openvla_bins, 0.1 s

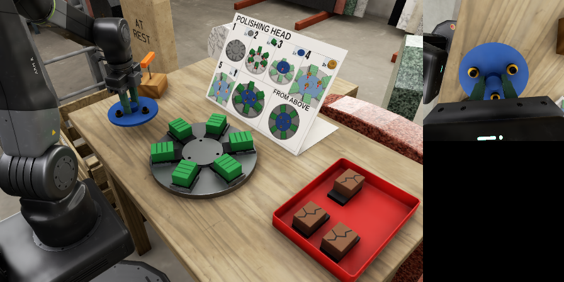R -242 -106 994, 6 77 63, 38 -60 70, 33. Base. Camera 631, -6 -77 -64

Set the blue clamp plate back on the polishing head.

136 127 119 128 128 128 54 128 128 128
